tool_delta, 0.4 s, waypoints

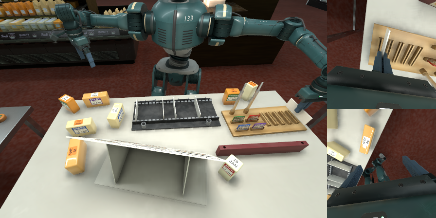R -397 362 690, 1 100 0, -70 1 72, 110. L 629 513 467, 0 100 0, -100 0 -8, 2. Base. Camera 595, -1 73 69, 100 2 0

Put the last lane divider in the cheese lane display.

R500500500 L576615455500500501498 B500500500
